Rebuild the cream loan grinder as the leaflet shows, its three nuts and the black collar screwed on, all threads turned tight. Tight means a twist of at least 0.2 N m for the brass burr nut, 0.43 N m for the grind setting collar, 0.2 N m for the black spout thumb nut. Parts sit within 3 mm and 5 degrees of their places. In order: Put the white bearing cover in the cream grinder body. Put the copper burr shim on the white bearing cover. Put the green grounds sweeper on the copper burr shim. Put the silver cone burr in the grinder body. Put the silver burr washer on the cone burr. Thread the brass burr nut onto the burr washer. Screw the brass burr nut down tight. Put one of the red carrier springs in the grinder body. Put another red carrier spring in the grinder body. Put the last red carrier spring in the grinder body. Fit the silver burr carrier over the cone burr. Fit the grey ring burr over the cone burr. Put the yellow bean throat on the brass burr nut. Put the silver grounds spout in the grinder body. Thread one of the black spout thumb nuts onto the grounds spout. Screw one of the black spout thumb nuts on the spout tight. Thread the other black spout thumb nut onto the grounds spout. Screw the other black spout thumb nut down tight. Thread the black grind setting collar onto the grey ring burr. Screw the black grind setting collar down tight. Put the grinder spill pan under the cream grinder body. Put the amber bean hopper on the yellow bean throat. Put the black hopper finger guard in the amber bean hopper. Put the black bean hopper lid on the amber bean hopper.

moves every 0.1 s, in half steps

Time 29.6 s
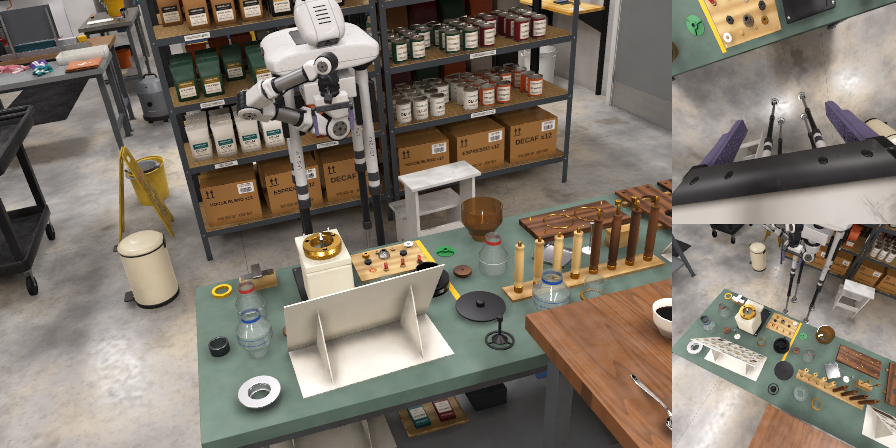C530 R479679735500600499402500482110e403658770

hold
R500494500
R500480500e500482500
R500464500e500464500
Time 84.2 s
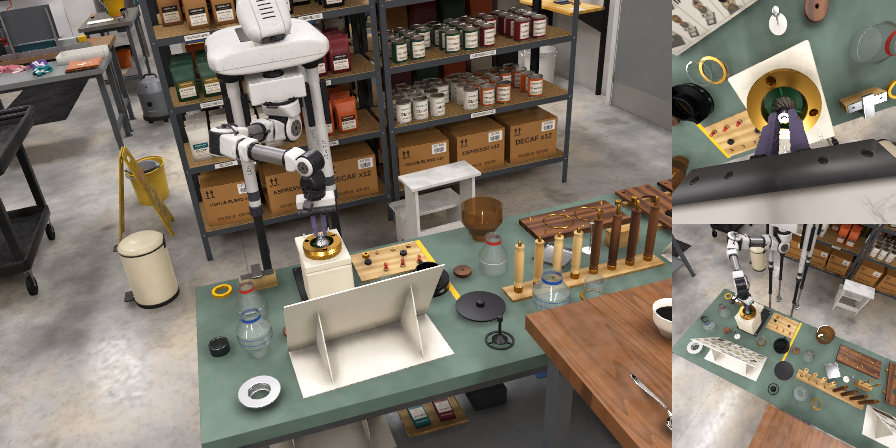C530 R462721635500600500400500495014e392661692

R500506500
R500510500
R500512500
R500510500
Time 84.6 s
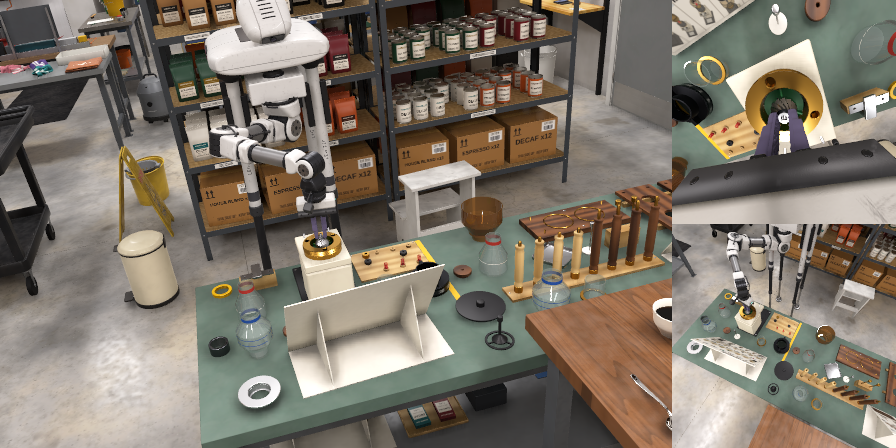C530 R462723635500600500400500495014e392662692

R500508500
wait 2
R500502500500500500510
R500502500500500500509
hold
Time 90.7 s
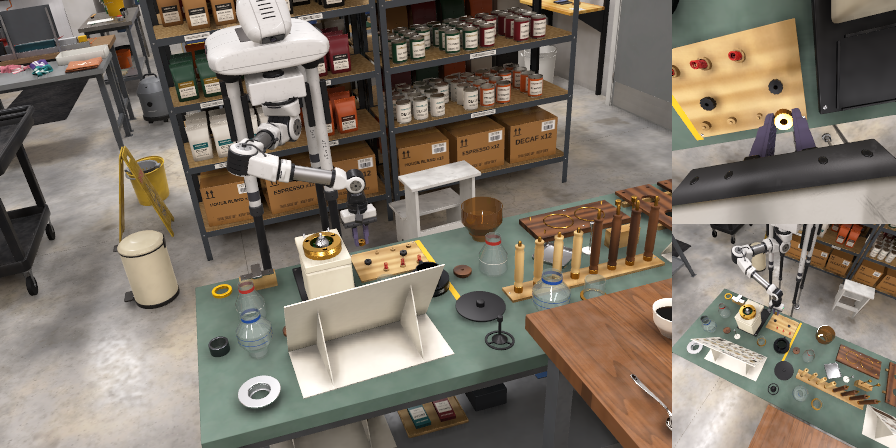C530 R491759680500600500404500474023e404674685

R471406454500488500500
R471406452501488502500
R471408452501488502500
R470410449500488500500
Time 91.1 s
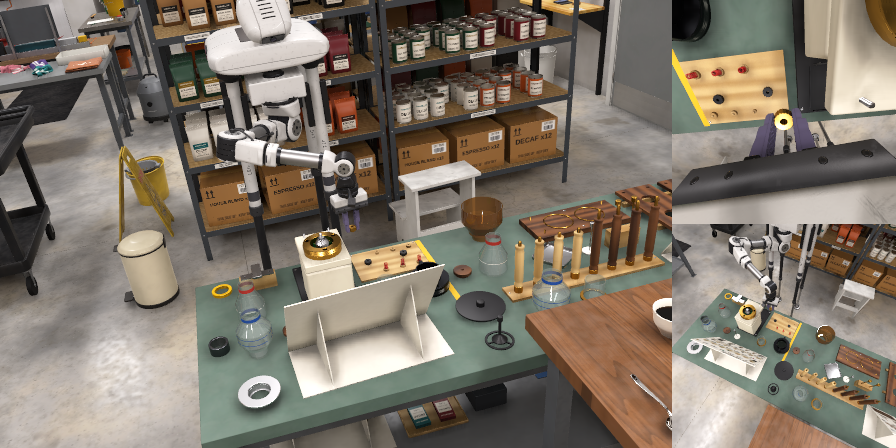C530 R485739671500600500406500465023e397664689

R467414445500486500500
R462426436500484500500
R457438427500482500500
R453446422500480500500
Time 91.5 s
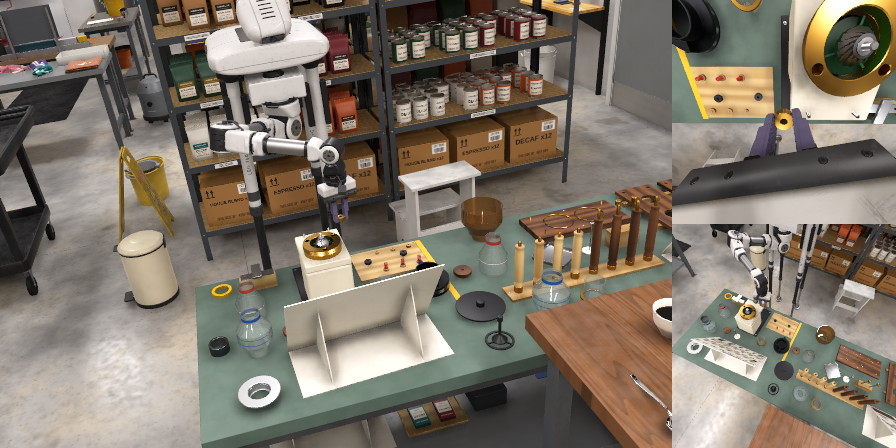C530 R477723658500600500411501454023e393659692

R448452420500478500500
R448460420500478500500
R451468423498480501500
R462490438498484501500
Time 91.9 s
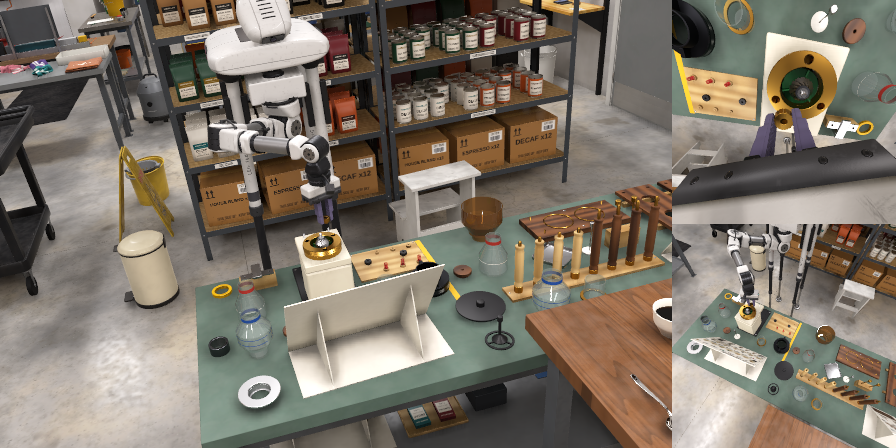C530 R466714641500600501419501441023e392658693

R474510458498488501500
R487522477
R495522491
R500514500500500500500
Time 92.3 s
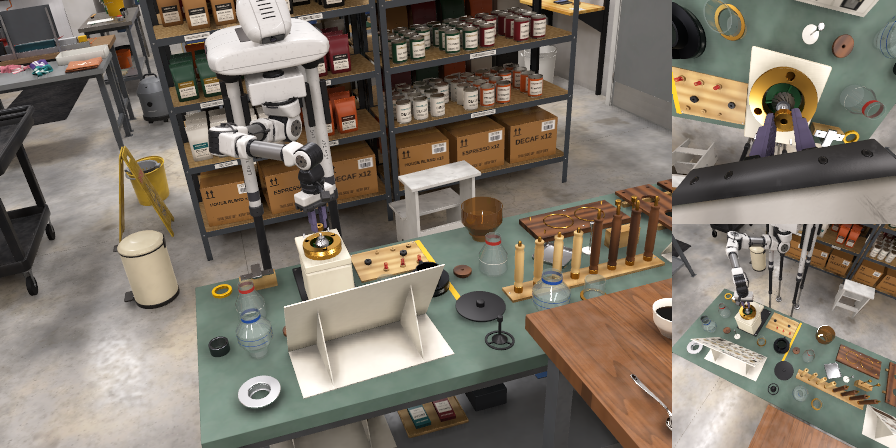C530 R462717635500600500422500437023e392661692

hold
R500500500
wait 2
R500502500
R502504499
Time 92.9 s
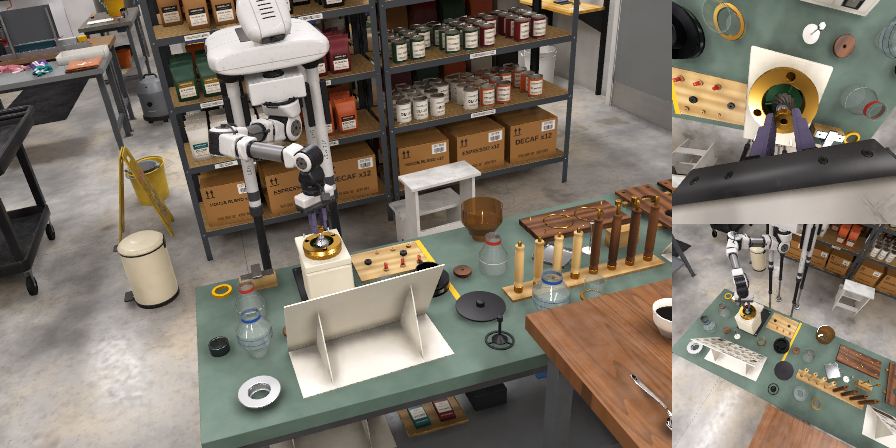C530 R462718635500600500422500437023e392661692

R502506501
R501508502
R500510500
R499510498
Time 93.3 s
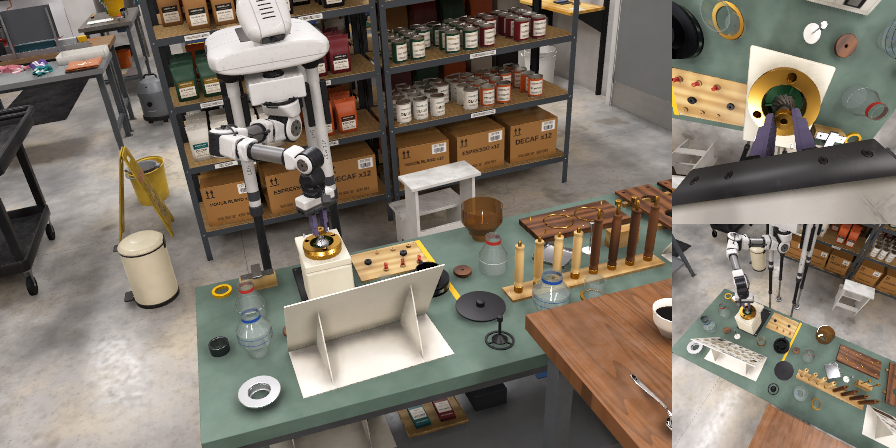C530 R462719635500600500422500437023e392662692

R500512500
R500514500
R502510499
R501506498
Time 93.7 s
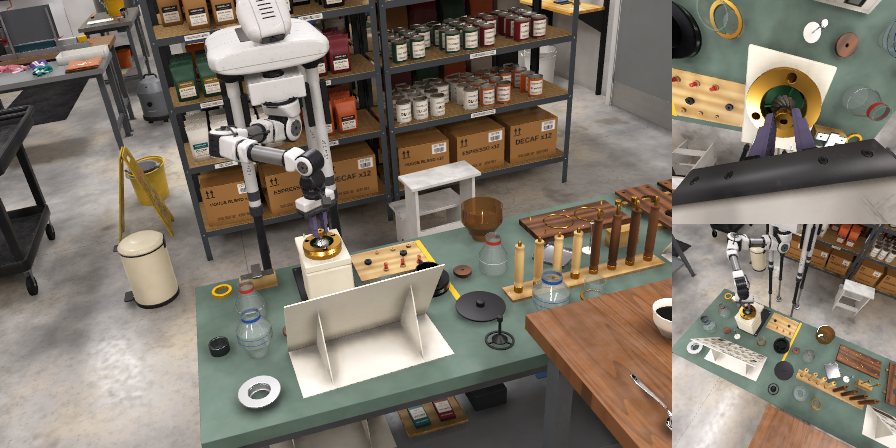C530 R462721635500600500422500437023e392663692

hold
hold
R502504499500548500500
R500502500500598500500
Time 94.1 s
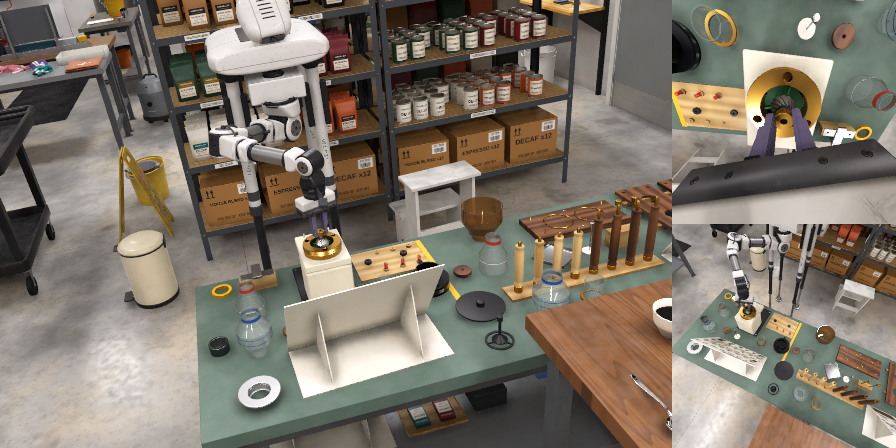C530 R462721635500600500410500456023e392663692

R500502500501620502500
R500502500501622502500
R500502500499620502500
R500502500499620502500
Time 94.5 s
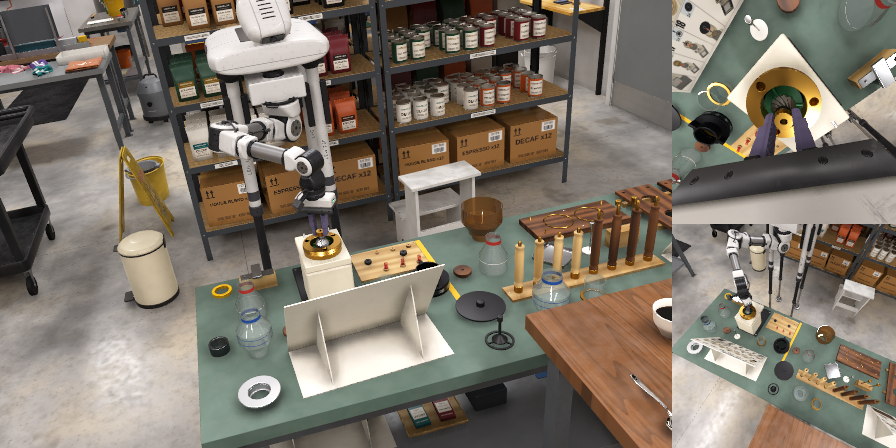C530 R462721635501600500409501541023e392659693

R500502500501622504500
R498502501501622504500
R498502501501620504500
R498502501501620504500
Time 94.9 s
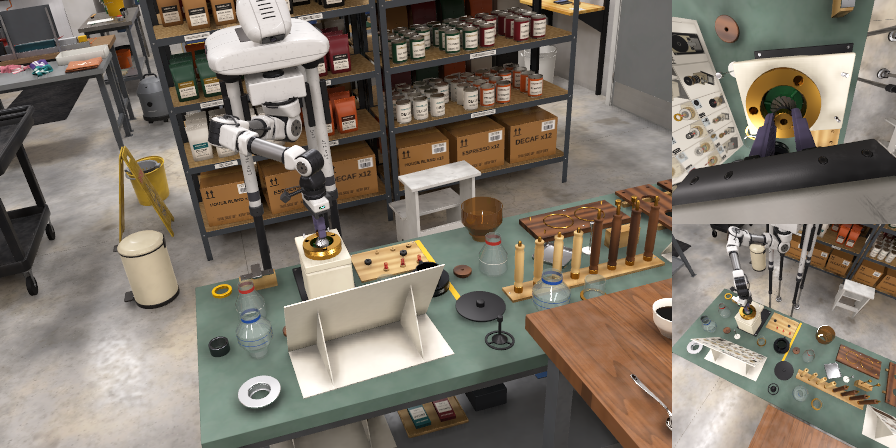C530 R463721635501600500473501596023e393654694

R498502501501622504500e504496499
R498502501501622504500
R498502501501620504500e501504498
R498502501501620504500e501504498
